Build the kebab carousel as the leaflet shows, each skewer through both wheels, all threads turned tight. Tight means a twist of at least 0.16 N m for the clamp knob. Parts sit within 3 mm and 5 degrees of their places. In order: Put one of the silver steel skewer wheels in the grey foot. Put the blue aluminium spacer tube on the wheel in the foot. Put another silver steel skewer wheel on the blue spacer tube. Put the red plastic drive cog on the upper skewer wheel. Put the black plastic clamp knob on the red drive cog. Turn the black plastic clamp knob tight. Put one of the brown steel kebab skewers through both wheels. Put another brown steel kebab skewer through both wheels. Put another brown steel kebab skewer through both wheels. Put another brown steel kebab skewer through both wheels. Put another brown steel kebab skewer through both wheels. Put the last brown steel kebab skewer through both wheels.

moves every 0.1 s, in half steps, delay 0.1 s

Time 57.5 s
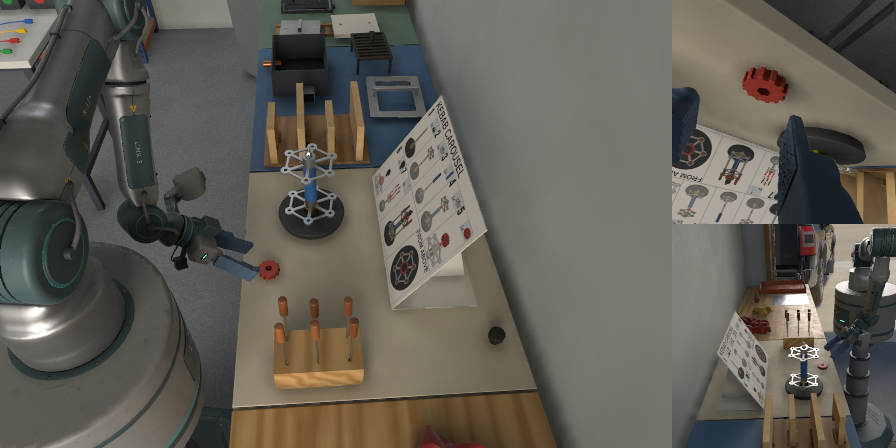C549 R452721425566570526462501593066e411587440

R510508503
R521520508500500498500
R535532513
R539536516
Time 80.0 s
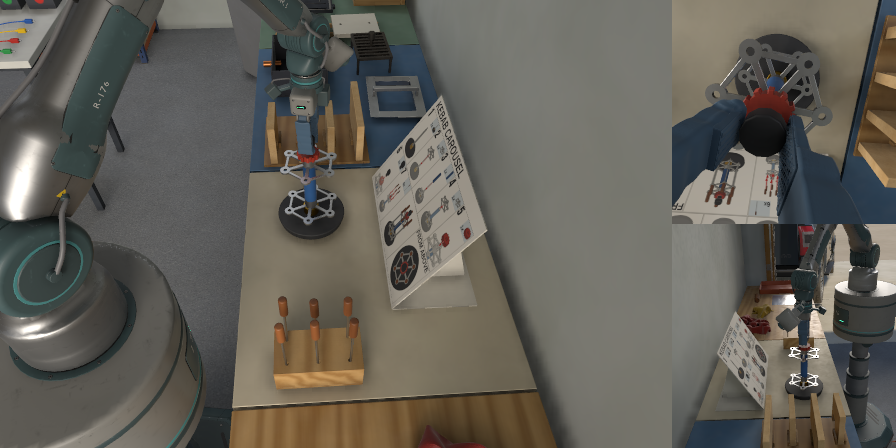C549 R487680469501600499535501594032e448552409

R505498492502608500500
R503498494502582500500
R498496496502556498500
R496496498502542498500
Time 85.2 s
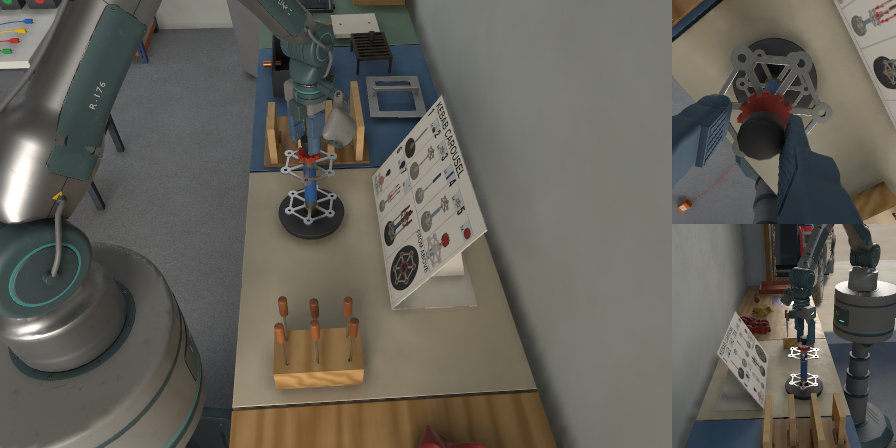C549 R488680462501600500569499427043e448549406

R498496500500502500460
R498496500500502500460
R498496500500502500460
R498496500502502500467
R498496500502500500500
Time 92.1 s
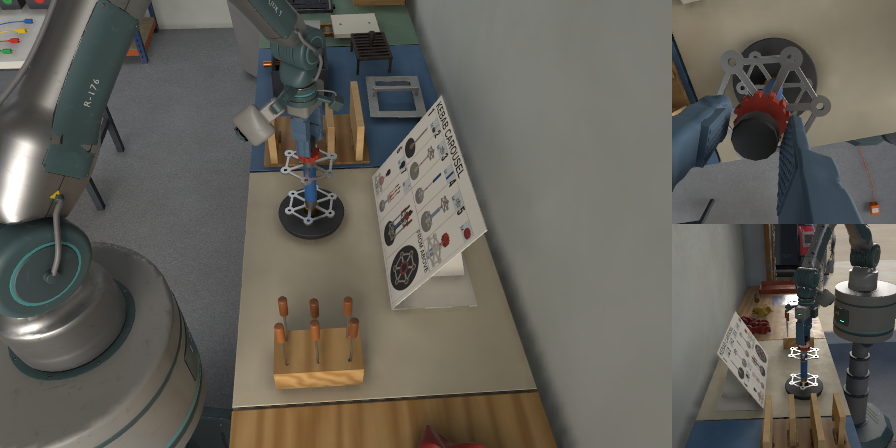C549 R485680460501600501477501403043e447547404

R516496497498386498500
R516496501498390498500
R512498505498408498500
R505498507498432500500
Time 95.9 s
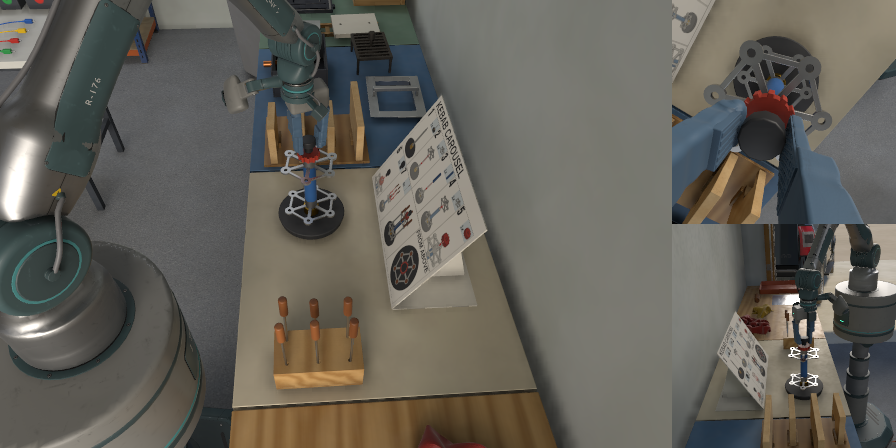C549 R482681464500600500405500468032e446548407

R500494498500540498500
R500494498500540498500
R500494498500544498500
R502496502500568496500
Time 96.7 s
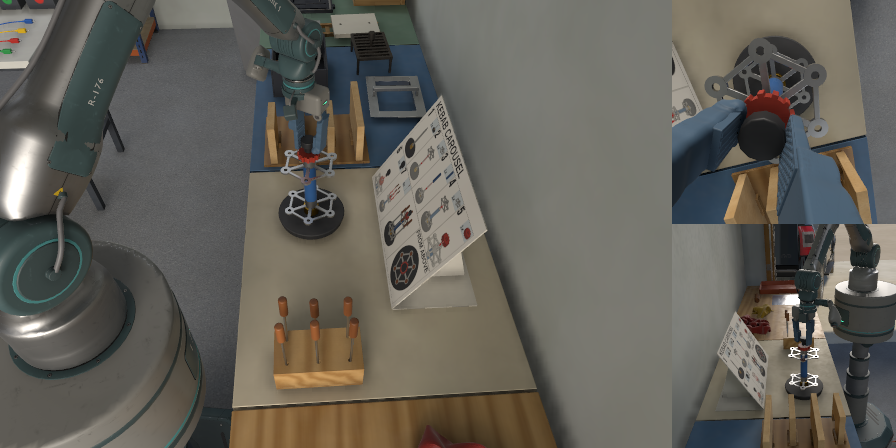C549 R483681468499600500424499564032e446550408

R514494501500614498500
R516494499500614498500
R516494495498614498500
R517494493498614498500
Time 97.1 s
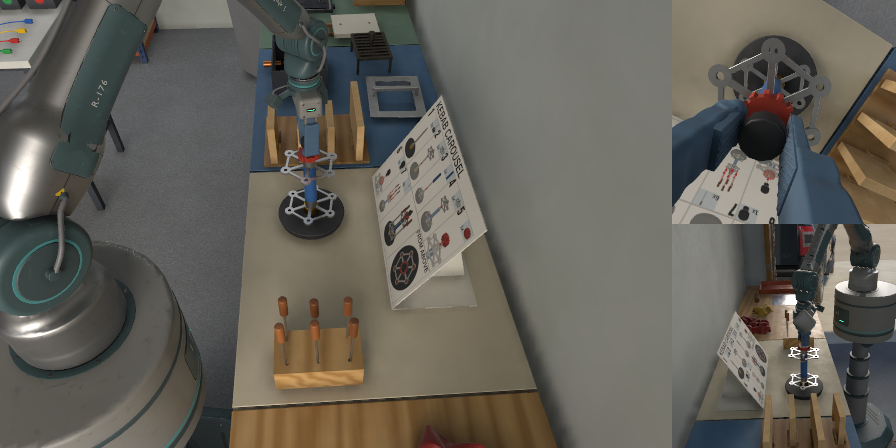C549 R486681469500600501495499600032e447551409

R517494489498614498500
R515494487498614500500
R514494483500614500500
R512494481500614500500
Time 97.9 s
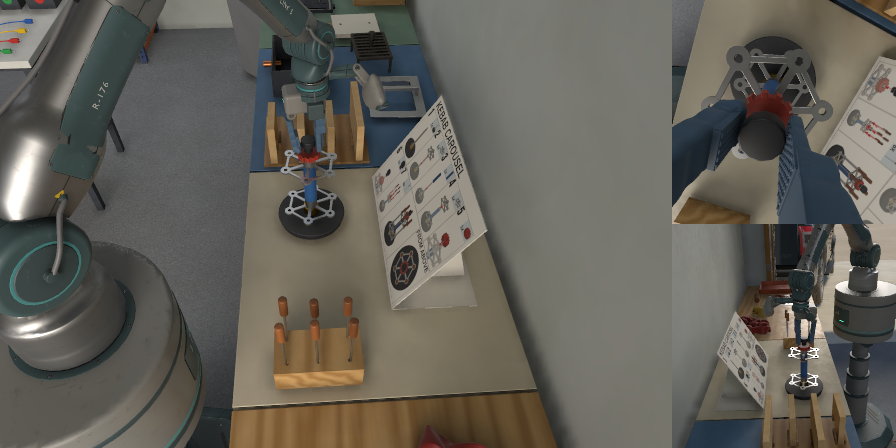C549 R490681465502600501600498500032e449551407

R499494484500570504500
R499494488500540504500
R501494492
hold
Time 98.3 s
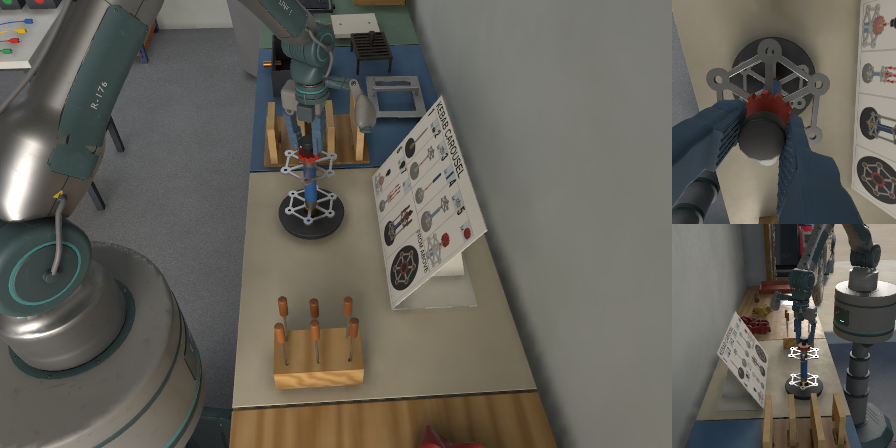C549 R489681464502600500594498467032e449550406

hold
R503490492502500504511
R507488491501496508500
R509488495501476506500
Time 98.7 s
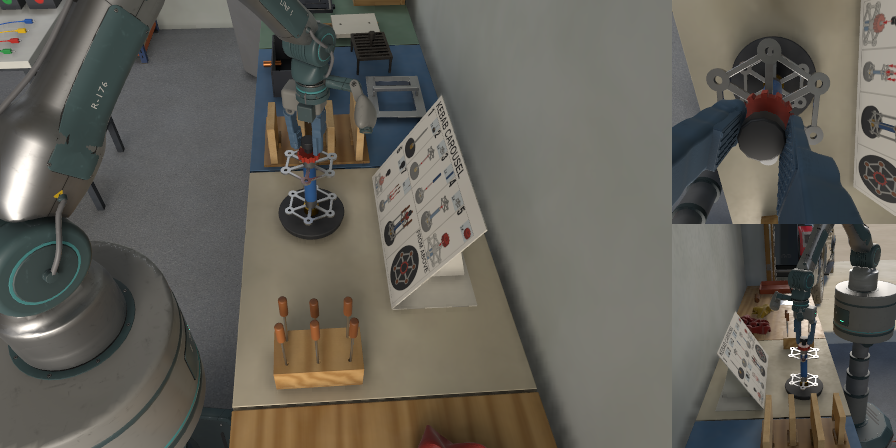C549 R490680463500600500595500468043e450550406

R506494503502450504500
R499498512502420500500
R497498516502398500500
R493498515502388498500
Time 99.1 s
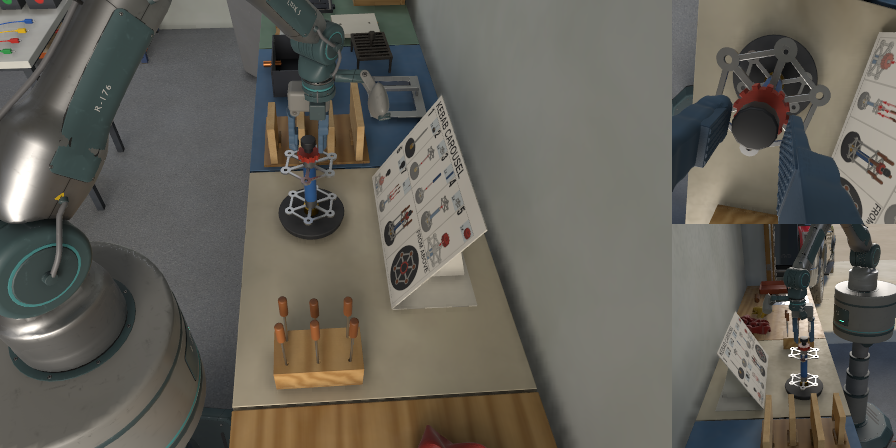C549 R491680465498600500598502520043e451552407

R493496515502386498500
R487496511502388498500
R485496509502388500500
R481496506502388500500
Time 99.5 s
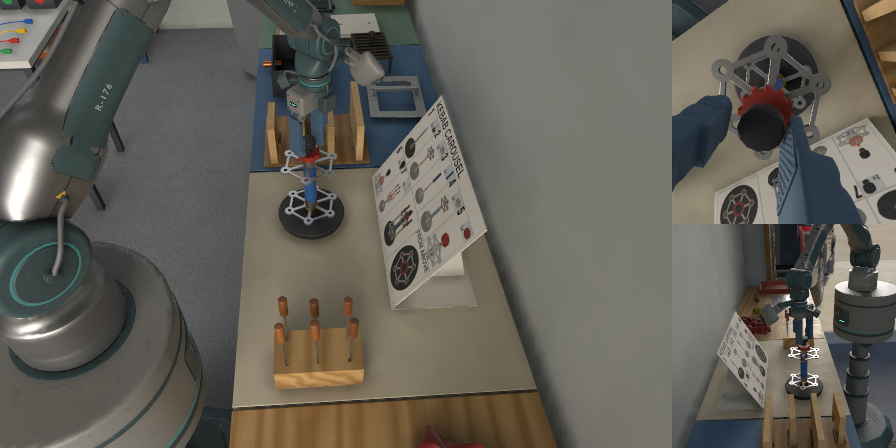C549 R489680468498600500553501585043e449552408

R482496504504388500500
R480498498504388500500
R480498494502388498500
R479498488502386498500
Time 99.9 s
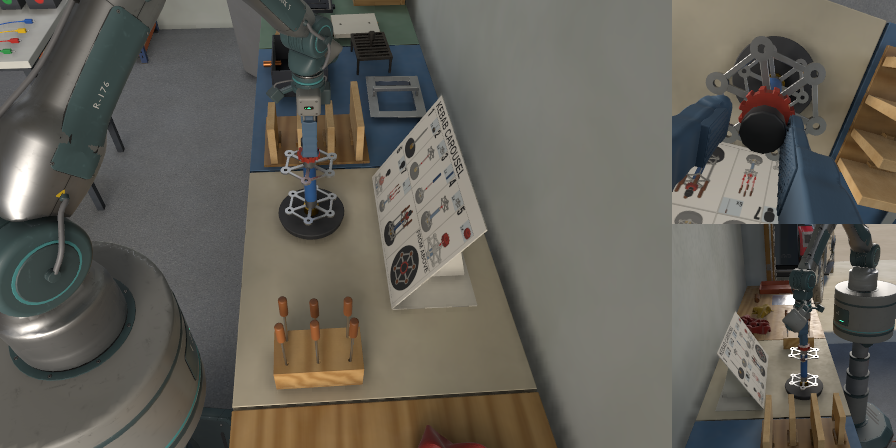C549 R485680469499600500474499597043e447551409

R479498484502386500500
R484498480500388500500
R488498479500388500500
R492498477500388500500
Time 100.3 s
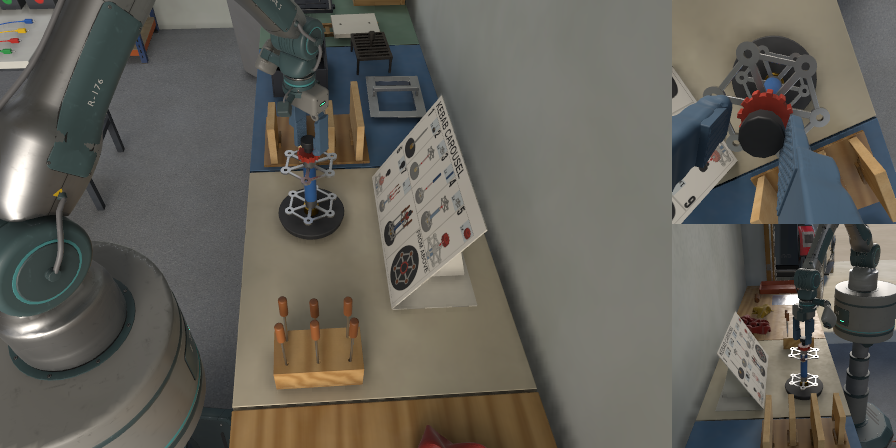C549 R482680467499600501412499547043e446549407

R496496476500388500500
R500496476500388500500
R502498476502388500500
R506498480502388500500
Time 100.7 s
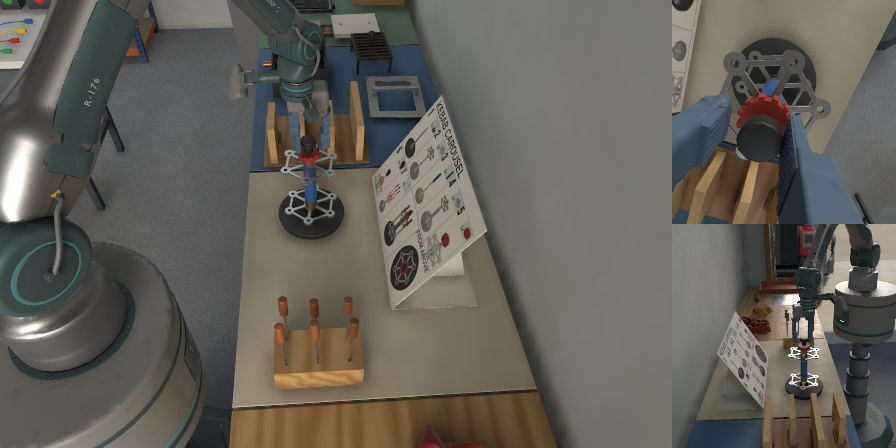C549 R482680463498600501405499468043e446547405

R510498483500388498500
R513496485500388498500
R513496487502388498500
R517496489502386500500
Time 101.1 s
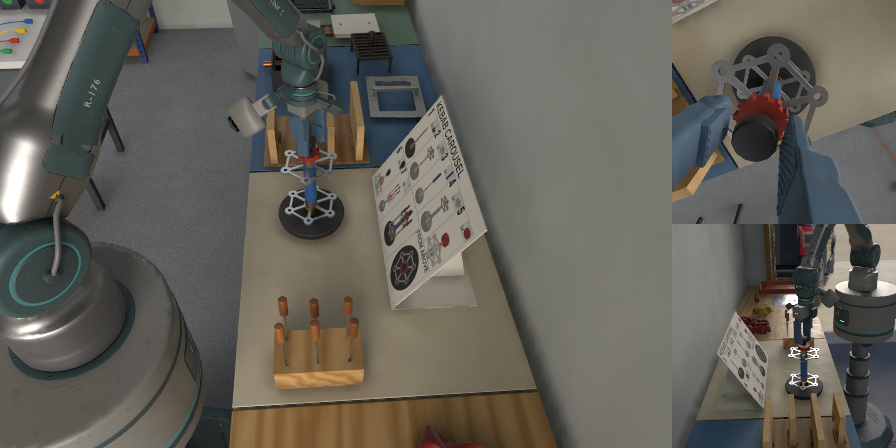C549 R484680460498600501458500409043e447547404

R517498493500386498500
R518498498500388498500
R516498501502392498500
R512498505502408498500
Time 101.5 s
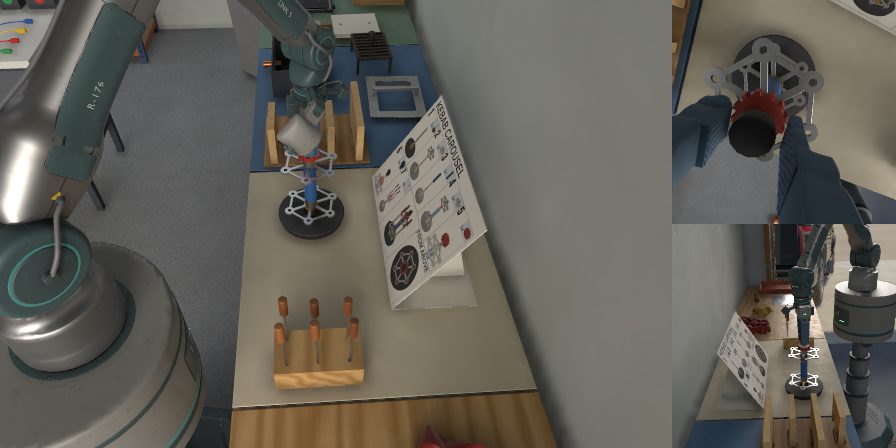C549 R488680460498600500537501407043e449548404

R505498507502430498500
R500498504500462498500
R500496500500486500500
hold
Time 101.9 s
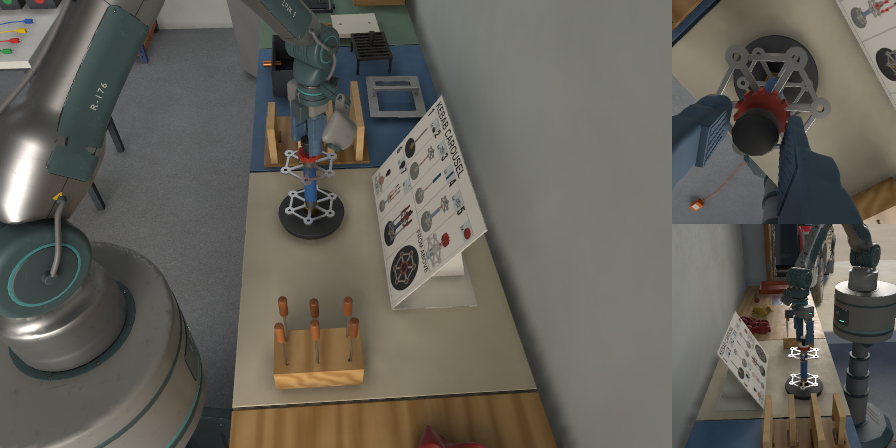C549 R489680461498600500566501425043e450549405

hold
R498498496500502498460
R498496498500502498460
R498496498500500500460
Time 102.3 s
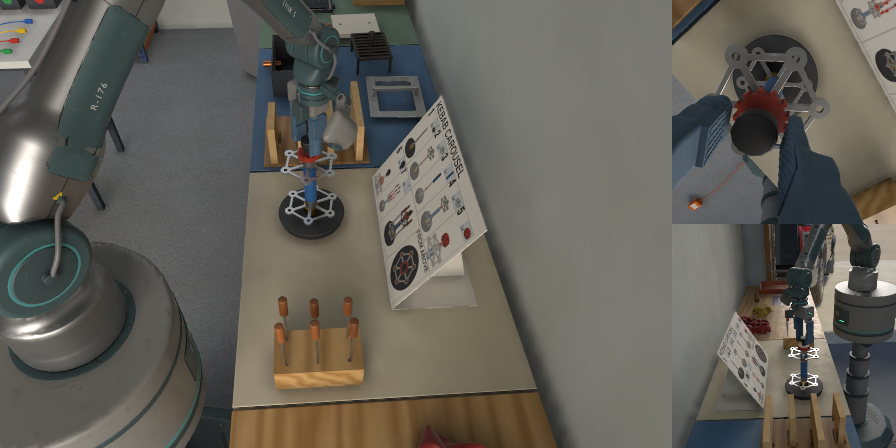C549 R489680461499600500565501424037e449549405

R500496496500500500463
R503496492
hold
hold
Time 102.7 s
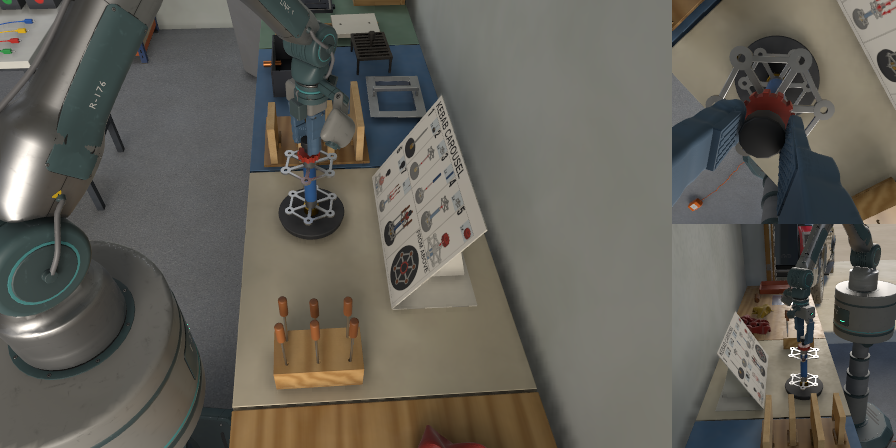C549 R488680462499600500565501424032e449549405

hold
R503496492502504500500
R501496490500526500500
R497496488500552500500
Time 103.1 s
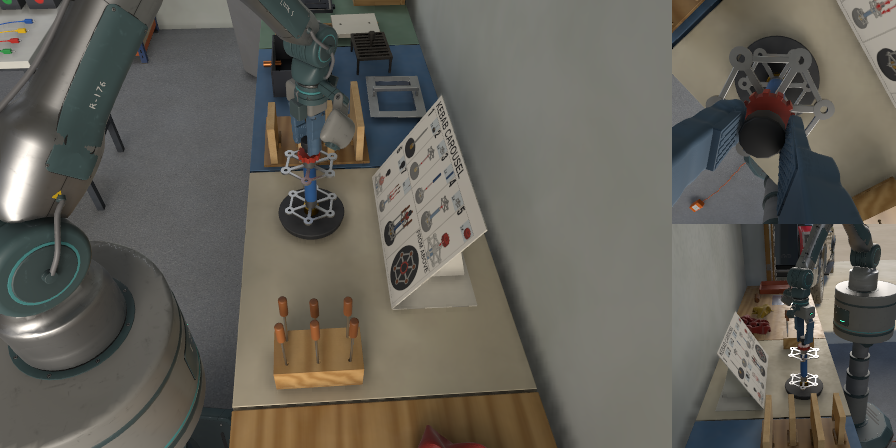C549 R488680461499600500560501420032e449549405

R493496487500582502500
R489496489498602502500
R489496491498612502500
R487496493498616502500
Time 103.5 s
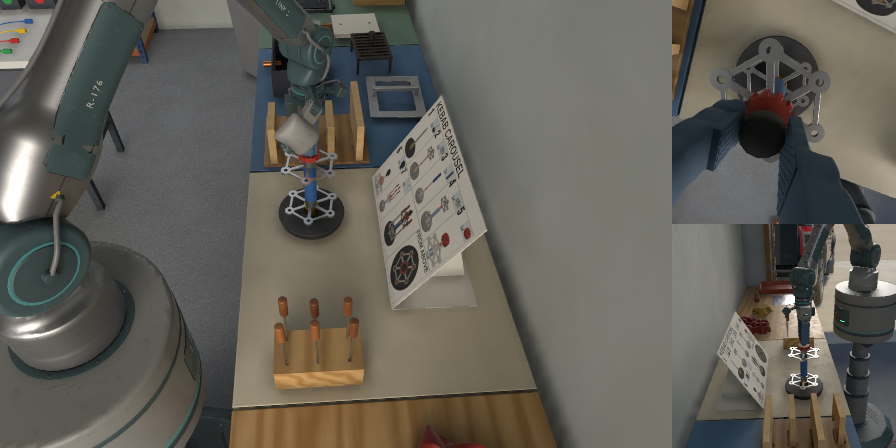C549 R485680461499600500497500400032e448548404

R488496495498616502500
R490496499498612502500
R494496499498586502500
R496496498498558502500
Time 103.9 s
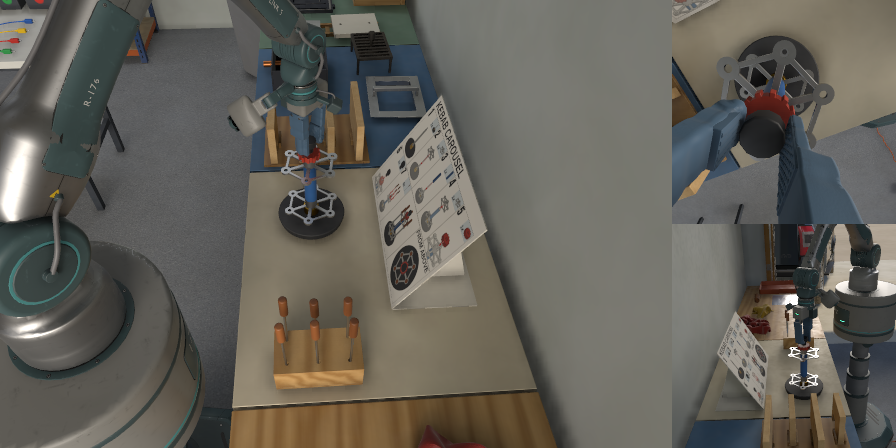C549 R483680462499600501431500428032e446547405

R498496496498542502500
R501496494500540502500
R500496496500540502500
R500496496498540502500
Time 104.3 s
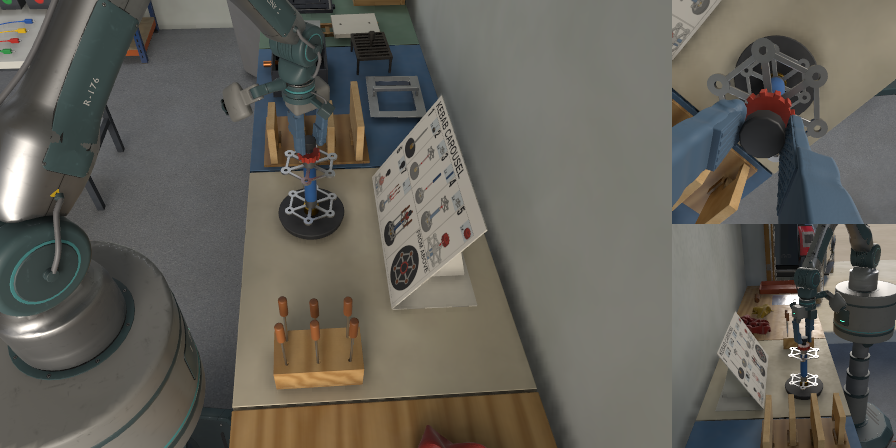C549 R482680463499600501413500451032e446547405

R500496498498540502500
R500496496498540502500
R500496496498540502500
R502496496500540502500
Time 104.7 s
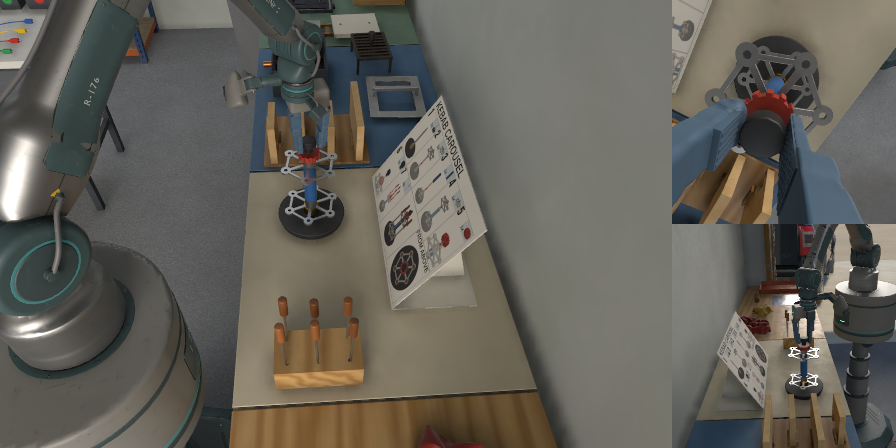C549 R482680464499600501403500476032e446548406

R502496498500540502500
R502496498498544504500
R502496502498570504500
R503496506498598504500
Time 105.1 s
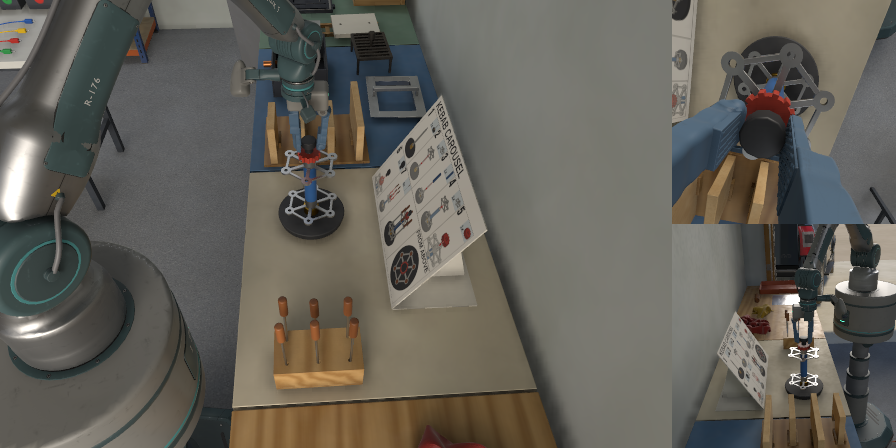C549 R482680465499600500401499512032e446549407

R507496507500612502500
R510496505500610502500
R510496501500586502500
R508496499500558500500
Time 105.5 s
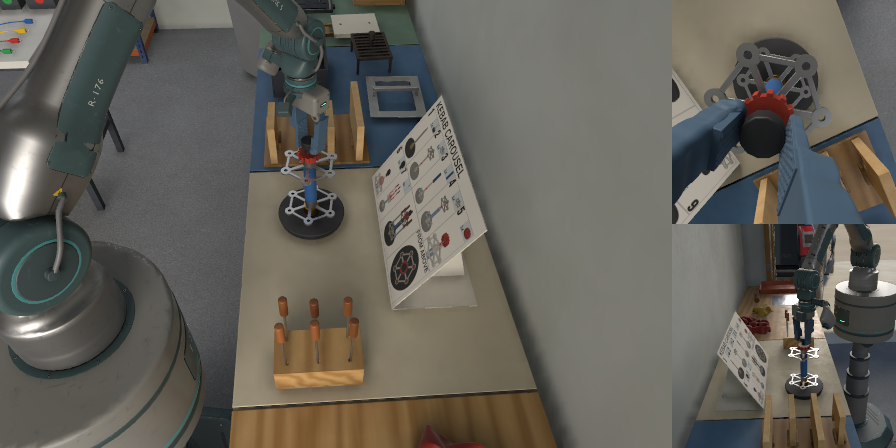C549 R483680468498600500434499575032e447550408

R506496497500542500500
R506496497500538500500
R507496495500538500500
R509496495500544500500
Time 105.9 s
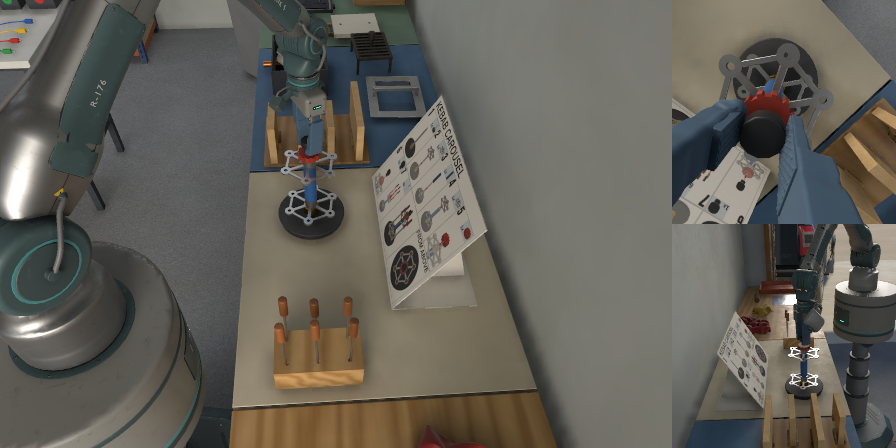C549 R484680468498600500458499591032e447551408

R512496495500570500500
R517496493500598500500
R519496492498612500500
R519496488498614500500
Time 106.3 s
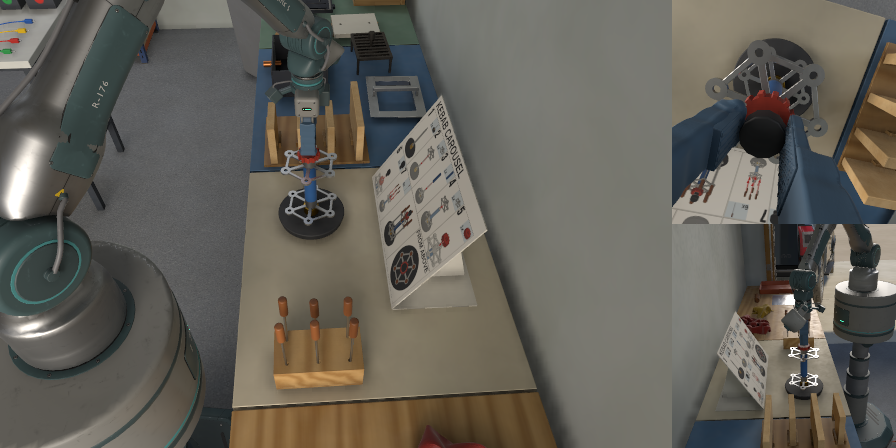C549 R486680469498600501519500598032e448552408

R517496486498614500500
R516496481498614500500
R514496479496614502500
R512496477496614502500
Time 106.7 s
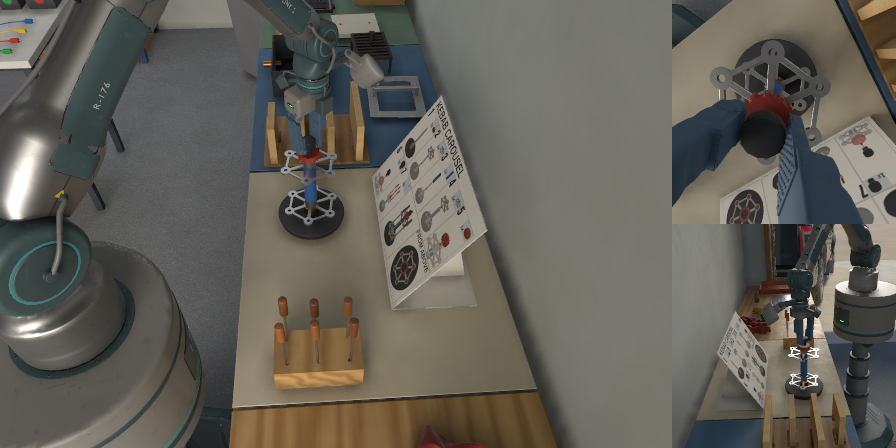C549 R489680467499600502585500553032e450551407

R508496477496614502500
R504496476496612502500
R502496478496594504500
R502496482498570504500
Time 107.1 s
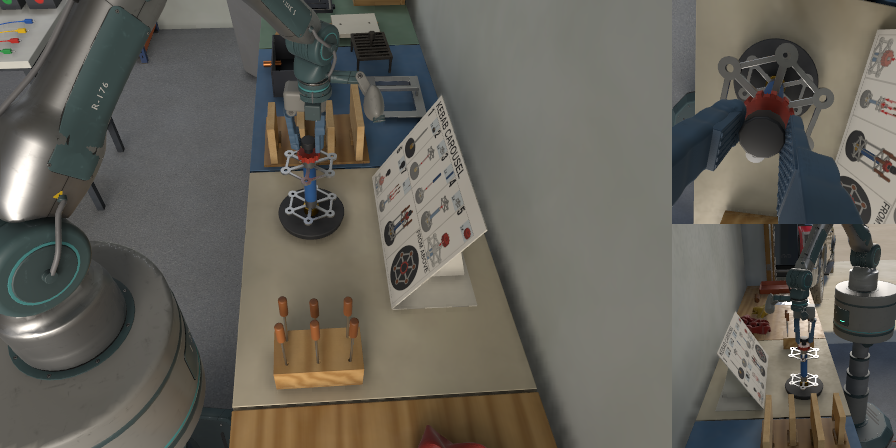C549 R490680464499600501598501479032e450550406

R501496486498540502500
hold
hold
R505496492500500502500
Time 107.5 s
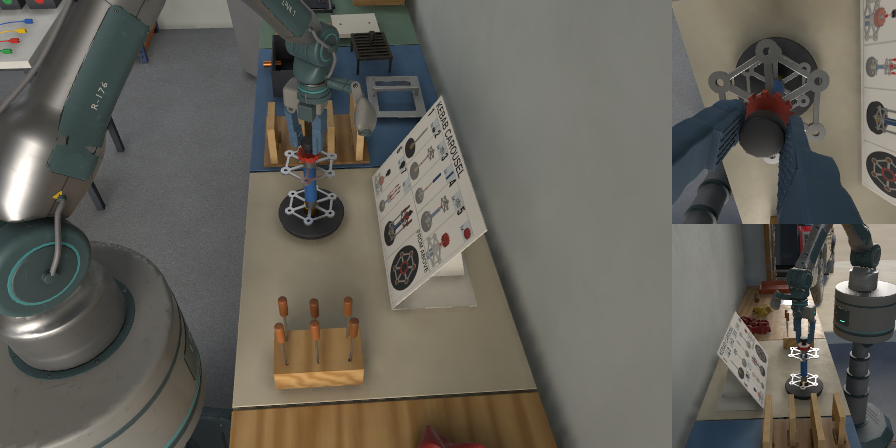C549 R489680463499600500593501462032e450550406

hold
hold
R505498490500500500511
R507498489500496500500
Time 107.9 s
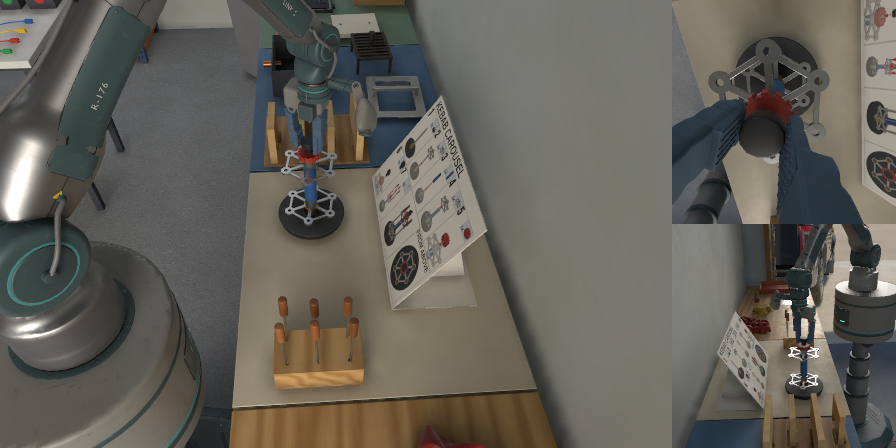C549 R490680463499600500593501462035e450550406

R509498493500476500500
R506498503502448500500
R501498512502418500500
R499498516502398500500
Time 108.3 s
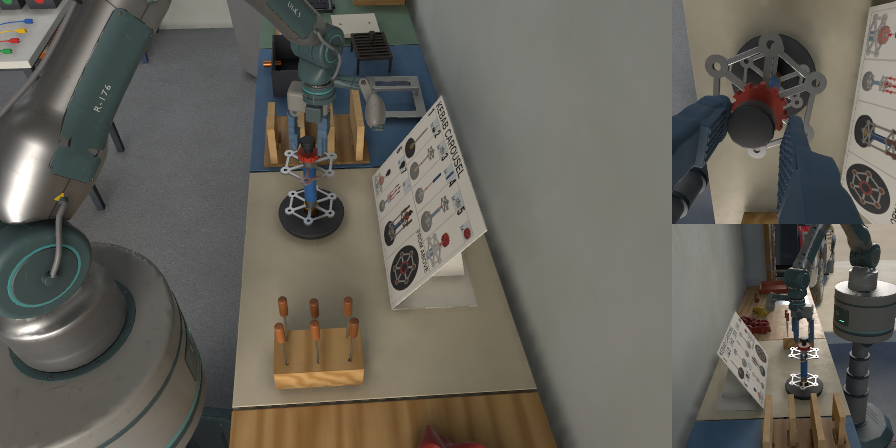C549 R492680463498600501600502496043e451551406

R493498515502388498500
R491496513502386498500
R487494511502386498500
R485496511502386498500
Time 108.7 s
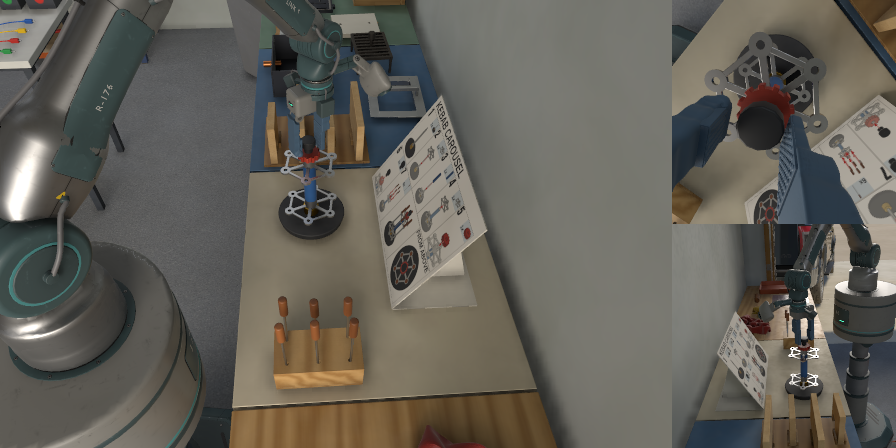C549 R490680467498600500571501570043e450552408

R483498507502386498500
R480498502502386500500
R478498498502386500500
R477498492502386500500
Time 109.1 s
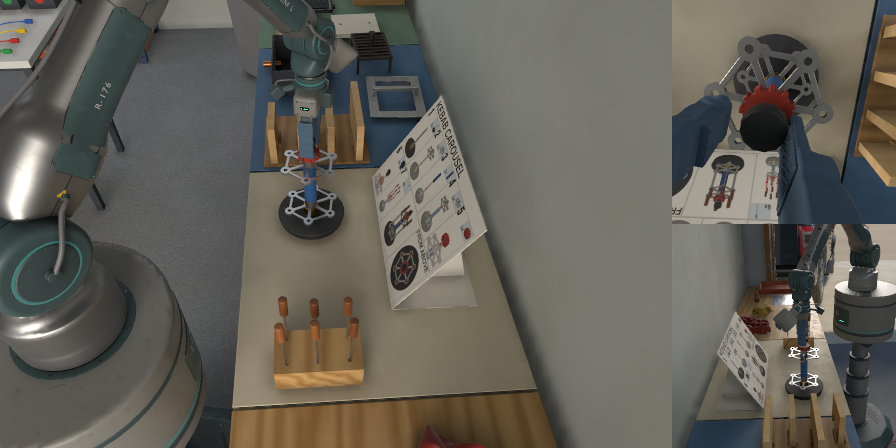C549 R487680469499600500497500600043e448552409

R477498486502386500500
R482498480502386500500
R486498477500386500500
R488498475500386500500
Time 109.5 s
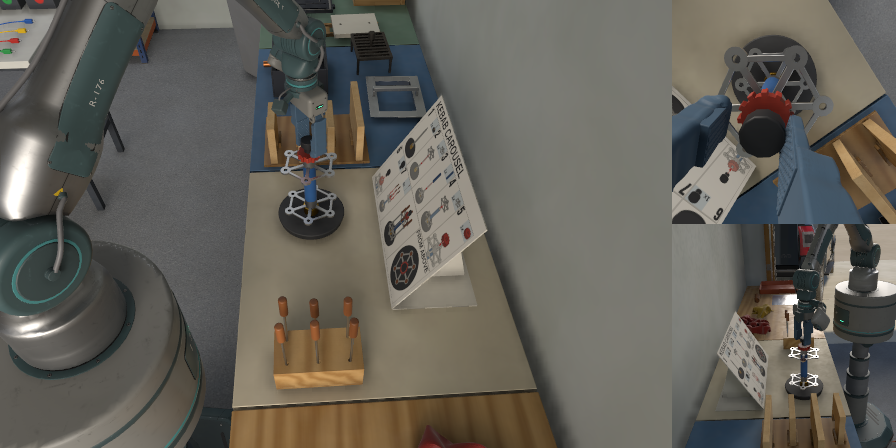C549 R482680468499600501424498565043e446550408

R492498473500386500500
R498498474500386498500
R502498474500386498500
R504498476500390500500
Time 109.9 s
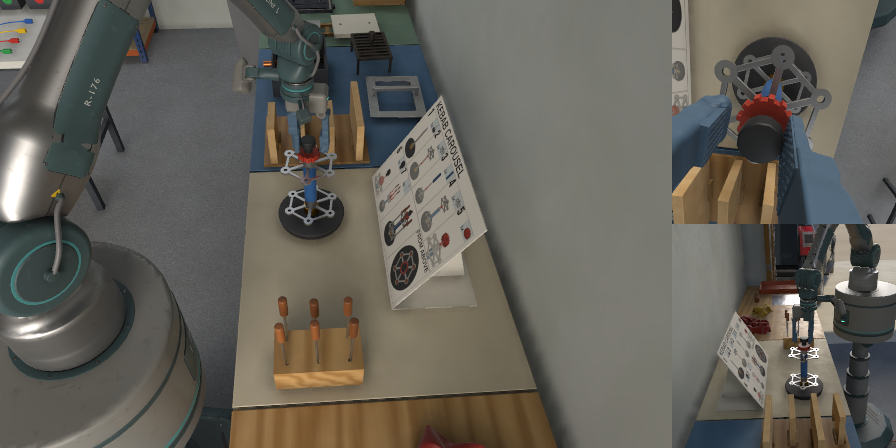C549 R481680463499600501401499488043e446548406

R508498483500406500500
R509498489500430498500
R507498495500462498500
R500496496500486500500
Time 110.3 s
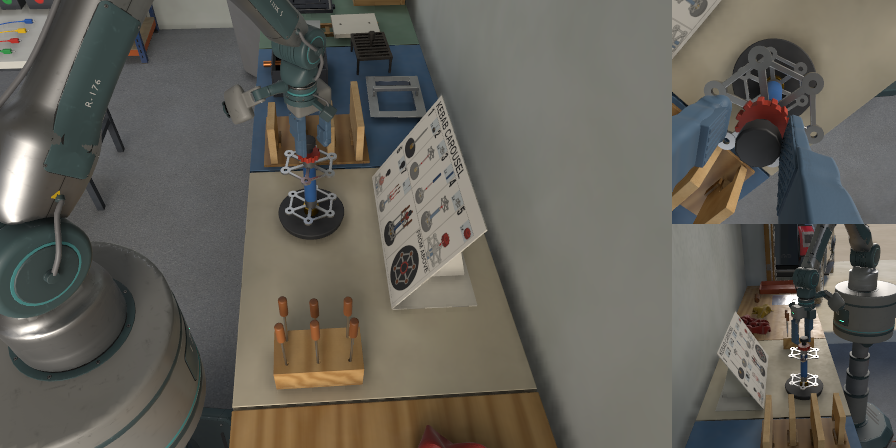C549 R483680461499600501420499440043e447547405

hold
hold
R500498498500502500460
R500498498500500500460
R498498496500500500460
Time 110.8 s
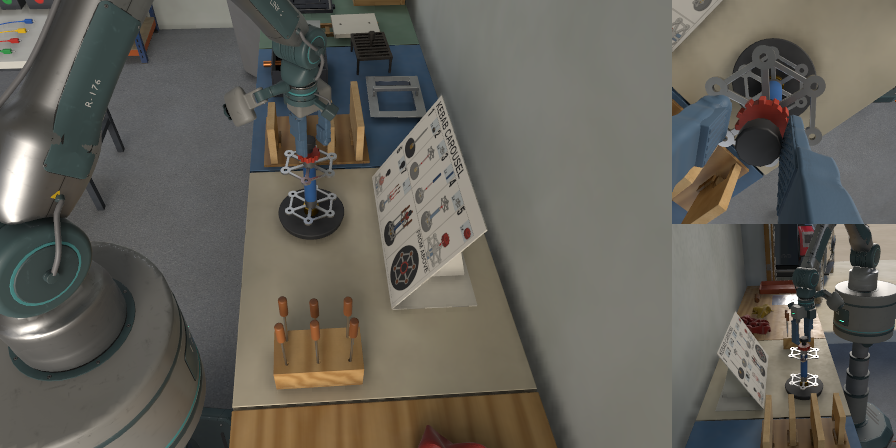C549 R483680461498600500421499439043e447548405

hold
R498496496500500500490
R498496496500500500490
R498496496500500500490
hold
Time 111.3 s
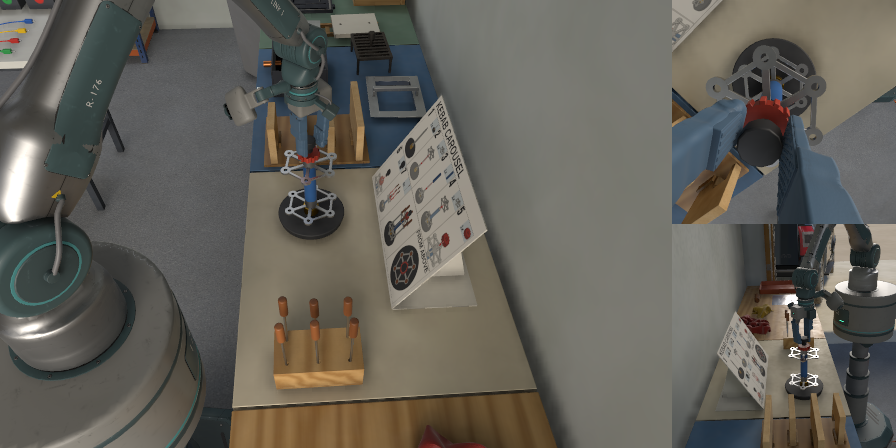C549 R483680461498600500421499439032e447548405

R498496496500504500500
R496496500500524500500
R494496501500550500500
R493496505500576500500
R497498510500596500500
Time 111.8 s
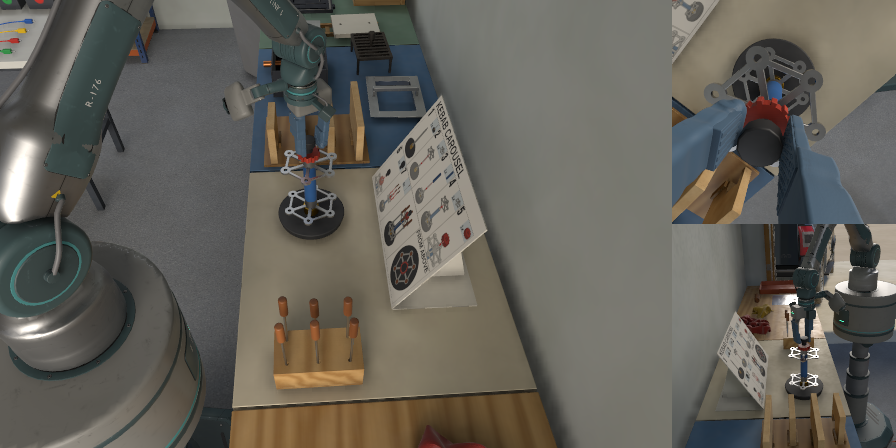C549 R483680462498600500408499460032e446548406

R501498512500606500500
R505498514500608500500
R511498513500608500500
R515498513500608500500
